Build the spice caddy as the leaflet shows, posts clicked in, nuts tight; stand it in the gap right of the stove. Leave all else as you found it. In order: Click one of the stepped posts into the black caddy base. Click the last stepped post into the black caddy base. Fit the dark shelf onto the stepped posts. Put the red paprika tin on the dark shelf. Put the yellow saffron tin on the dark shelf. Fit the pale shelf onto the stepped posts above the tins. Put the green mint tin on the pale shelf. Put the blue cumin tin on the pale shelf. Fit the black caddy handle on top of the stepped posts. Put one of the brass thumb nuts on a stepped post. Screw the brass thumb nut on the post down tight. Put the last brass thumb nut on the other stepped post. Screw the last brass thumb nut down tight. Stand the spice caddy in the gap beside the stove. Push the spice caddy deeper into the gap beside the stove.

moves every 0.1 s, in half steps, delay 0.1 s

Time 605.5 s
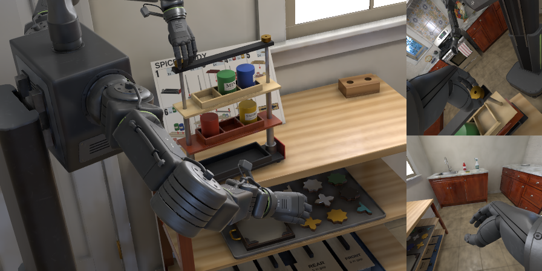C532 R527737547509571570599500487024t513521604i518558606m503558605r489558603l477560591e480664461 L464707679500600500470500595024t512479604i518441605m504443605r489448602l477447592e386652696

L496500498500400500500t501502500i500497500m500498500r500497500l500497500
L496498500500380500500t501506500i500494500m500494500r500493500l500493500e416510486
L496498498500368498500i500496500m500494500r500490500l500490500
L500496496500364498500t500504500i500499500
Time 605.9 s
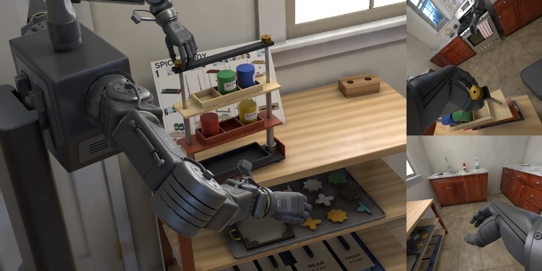C532 R527736547509571570599500487024t513521604i518558606m503558605r489558603l477560591e480664462 L463708679499600501428498569031t512482604i518437605m504439605r489444602l477442592e375654695

L499496494498364496500t500501500m500499500
L502496496500366496500
L502496500499374494500
L504496502501392494500
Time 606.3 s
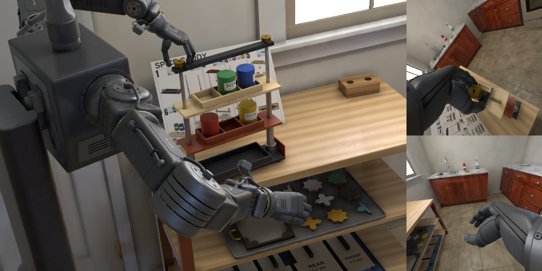C532 R527736547509571570599500487024t513521604i518558606m503558605r489558603l477560591e480664462 L463708679497600500400497499037t512486604i518436605m504435605r489436602l477434592e368655693

L502496502501426494500i499500500
hold
L498496500500484498500
hold
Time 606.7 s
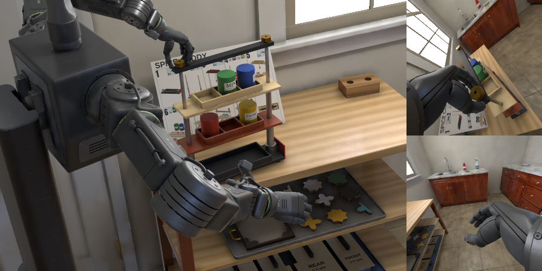C532 R527737547509571570599500487024t513521604i518558606m503558605r489558603l477560591e480664462 L463707679500600500412500453037t512485604i518436605m504436605r489436602l477434592e372654694

hold
hold
Lt500495500i500505500m500504500r500505500l500505500
hold
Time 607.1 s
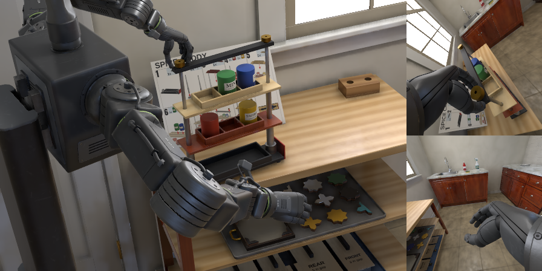C532 R527736547509571570599500487024t513521604i518558606m503558605r489558603l477560591e480664462 L463707679500600500413500451037t512485604i517436605m504436605r489436602l477434592e372654694

Li500506500m500505500l500505500
Lt500496500i500506500m500504500r500504500l500505500
Lt500496500i500501500m500504500r500504500
Lt501500500i500502499m500499500r500504500l500504500
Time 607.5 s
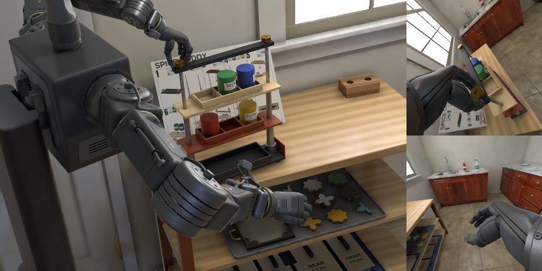C532 R527737547509571570599500487024t513521604i518558606m503558605r489558603l477560591e480664462 L463707679500600500413500451026t513480605i517441606m504442605r489443602l477442592e372654694

Lt502481494i500512496m500504498r500504500l500504500
Lt504466486i499521493m500508497
L498500500500508500500t503472489i499518495m500507498
L498500500500520500500t503469486i499521493m500508498
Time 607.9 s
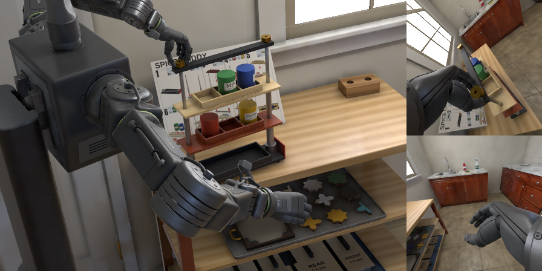C532 R527736547509571570599500487024t513521604i518558606m503558605r489558603l477560591e480664462 L463707679500600500413500451022t513477604i517442605m503443604r489447602l477445592e372654694

L498500500500538500500t503466483i500524491m501509497
L498500500500552500500t503465483
L498500502500568500500t503466483m501510496
L500500500500584500500t505470486i495520493m500509497
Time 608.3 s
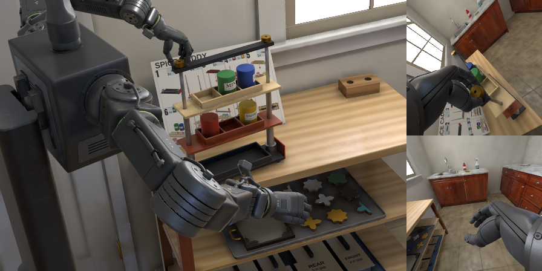C532 R527736547509571570599500487024t513521604i518558606m503558605r489558603l477560591e480664462 L463707679500600500404500471020t511476604i522443605m504443605r489447602l477446592e369655694

L500500500500588500500t506476490i494517494m500507497
L500498500500584498500t506481493i495514495m500505498
L500500500500574498500t504484495i498513497
L500500500500564498500t502485495i499512497m501503499
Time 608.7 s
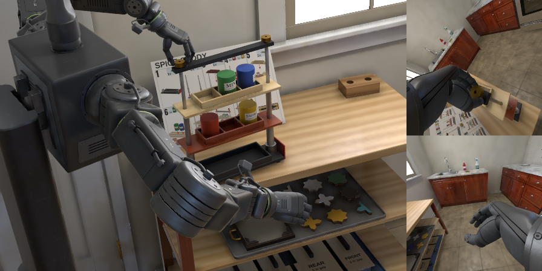C532 R527737547509571570599500487024t513521604i518558606m503558605r489558603l477560591e480664462 L463707679499600500402499519022t513477604i517442605m503443604r489447602l477446592e367656693

L498500498500556498500t501484495i500514496e525492506
L498498498500552500500t501478492i500518494m501504499
L498500498500550500500t501475490i499519493m501505498
L498500498500550500500t499482494i499515495m501504499
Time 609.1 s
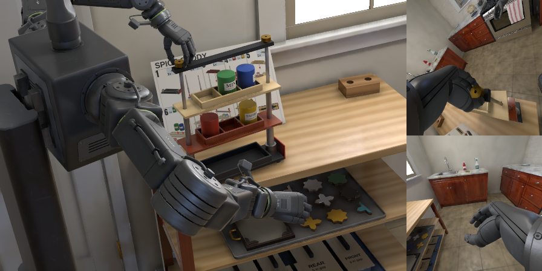C532 R527737547509571570599500487024t513521604i518558606m503558605r489558603l477560591e480663462 L463707679500600500413500549022t515477604i518442605m503443604r489447602l477446592e370656694

L498500498500550500500
L498498498502550500500t499478492i499517495
L498500498502550500500t500474490i499519494m501506498
L498500496500550500500t500472488i499521493e541492506
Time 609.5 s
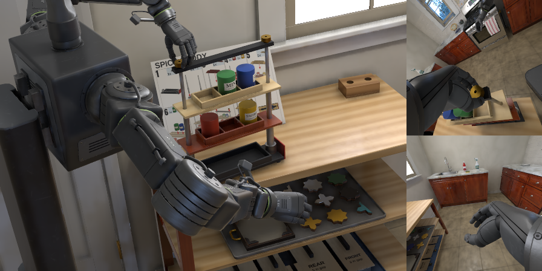C532 R527737547509571570599500487024t513521604i518558606m503558605r489558603l477560591e480663462 L463707679500600500430500572022t515477604i518442605m503443604r489447602l477446592e375655695

L498500496500550500500t500471487i499522492m501507497
L496498496500550500500m501506498
L496498496500550500500t500472488
L496500496500550500500i501522493
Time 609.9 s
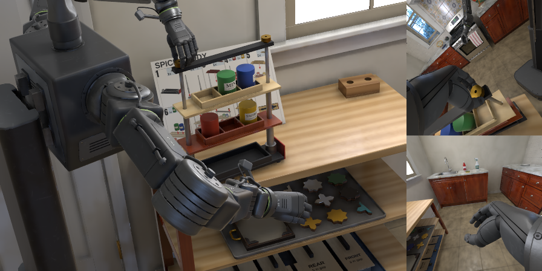C532 R527737547509571570599500487024t513521604i518558606m503558605r489558603l477560591e480663462 L464707679500600500453500588021t515477604i516441605m504444604r489447602l477446592e381654696

L498500496500542500500
Lt498473489i501521493
hold
Lt496476490i499519493m500504498
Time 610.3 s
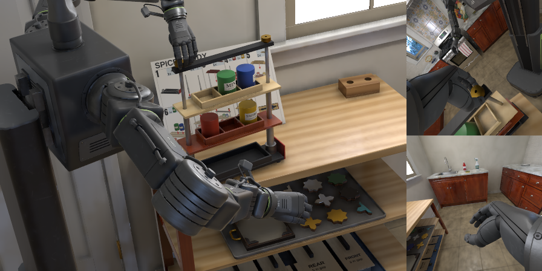C532 R527737547509571570599500487024t513521604i518558606m503558605r489558603l477560591e480663462 L464707679500600500472500596021t516477604i518441606m504444604r489447602l477446592e387654697

Lt496477491i499519494
Li499518494
Lt496482494i499514496m501503499
L496498496502494500500t499494499i500505499m500501500
L496498496502484500500t501500500i501500500m500499500r500499500l500499500e490496499
L496500498500466500500t500501500i501498500m500499500r500498500l500498500
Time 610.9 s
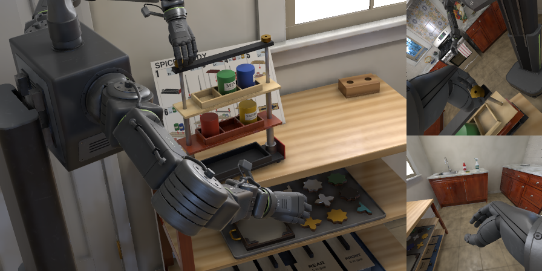C532 R527737547509571570599500487024t513521604i518558606m503558605r489558603l477560591e480663462 L464707679500600500471500596023t515479604i517441605m503444604r489447602l477446592e386654697

L496500498500450500500t500501499i501498500m500498500r500497500l500497500
L496500498500434500500t500501500i500497500m500498500r500497500l500497500
L496498498500422500500t500505500i500495500m500494500r500493500l500493500
L498498498500422500500t499506500i500497500m500494500r500492500l500491500e447502491
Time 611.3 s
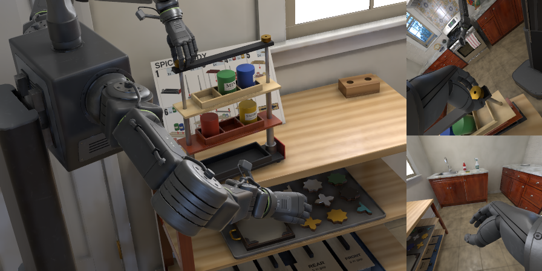C532 R527737547509571570599500487024t513521604i518558606m503558605r489558603l477560591e480663462 L463708679500600500450499586028t515481604i518439605m503442604r489444602l477443592e381654696

L498498498500430498500t498504500m500496501
L500496498500454498500
hold
hold
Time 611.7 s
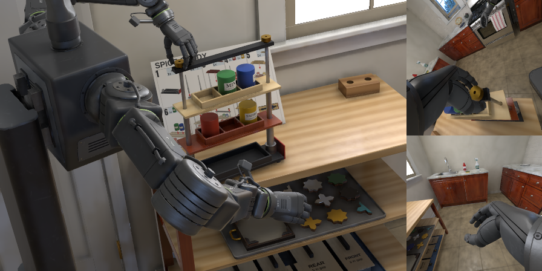C532 R527736547509571570599500487024t513521604i518558606m503558605r489558603l477560591e480663462 L463707679500600500420499560037t514486604i518436605m503436605r489436602l477434592e373655695

hold
hold
hold
Lt499495500i500505500m500505500r501505500l500505500
hold
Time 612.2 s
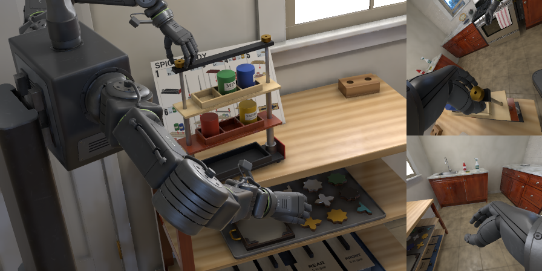C532 R527737547509571570599500487024t513521604i518558606m503558605r489558603l477560591e481663462 L464707679500600500418500557037t513486604i518436605m503436605r489436602l477434592e372655695

Lt500495500i500506500m500505500l500505500
Lt500496500i500506500m500505500r500504500l500505500
Lm500504500r500504500
Lt501493498i499505498m500502499r500506500l500506500
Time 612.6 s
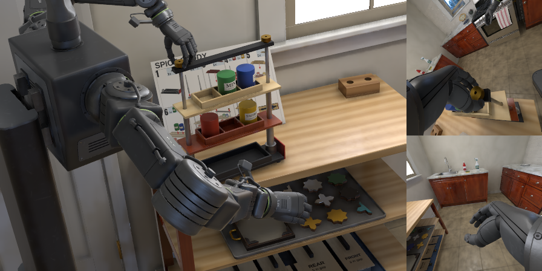C532 R527737547509571570599500487024t513521604i518558606m503558605r489558603l477560591e481663462 L464707679500600500418500557025t513481604i518442606m503443605r490442602l477441592e372655695

Lt503472490i499516495m500506497
Lt506457477i499525490m501511495
L498500500500508500500t507454472i499528487m501513494
L498500498500522500500i498530486m501515494r500502500l500501500
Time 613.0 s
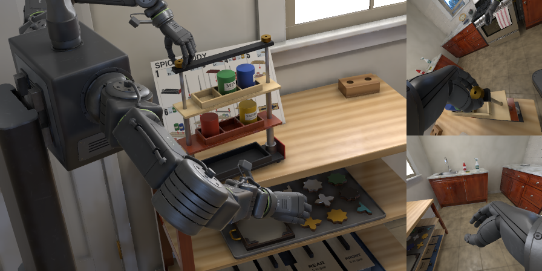C532 R527736547509571570599500487024t513521604i518558606m503558605r489558603l477560591e481663462 L463707679500600500418500557021t512477604i519443605m503444605r490447602l477446592e372655695

L498500496500536500500t506459476i496529488r500503500l500503500
L498500496500544500500t505463481i498526490m500513495
L498500496500548500500t503469486i499522492m500510497
L498500496500550500500t500476491i496517494m500507498
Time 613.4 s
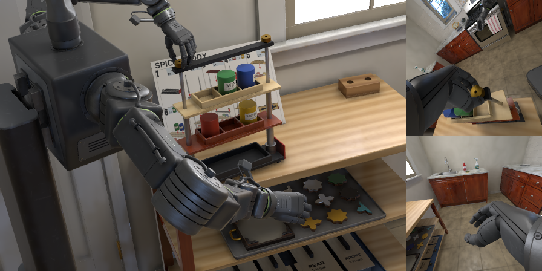C532 R527737547509571570599500487024t513521604i518558606m503558605r489558603l477560591e481663462 L463707679500600500430500572020t515476604i522444606m503444605r490450602l477449592e376654695

L498500496500550500500t498484495i495513496m501505499e539488504
L498500496500550500500t496489497i497511497m501504499
L498500498500550500500t494492498i499509498m501503499
L498500498500550500500t493493498i500508498
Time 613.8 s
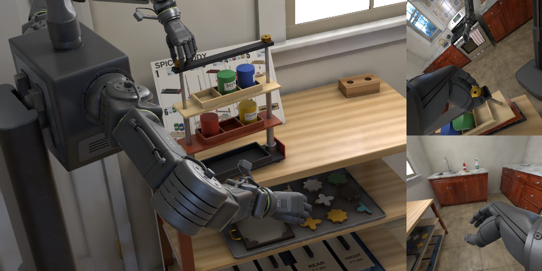C532 R527737547509571570599500487024t513521604i518558606m503558605r489558603l477560591e480663462 L463707679500600500450500586021t517477604i518443606m502445605r490450602l477449592e381653696

L498500500500540500500t493488497i500510498m501504499
L500500502500526500500t493484495i500512497m501506498
Lt493479493i499513496m501507498
Lt492480493
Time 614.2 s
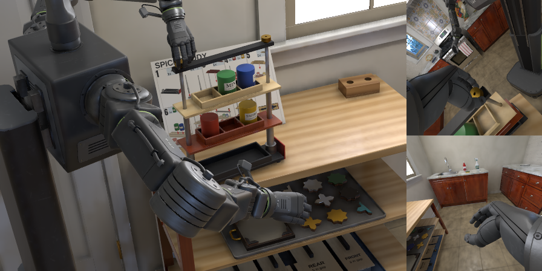C532 R527736547509571570599500487024t513521604i518558606m503558605r489558603l477560591e480664462 L463707679500600500471500596021t518477604i518444606m503444605r490450602l477449592e387653696

Lt491482494i499512496
Lt490484494
Lt493489497i500508498m501505498
Lt497496499i500503499m500502499
Lt500501500i500499500m500499500r500499500l500499500
Li500499500m500499500r500498500l500498500
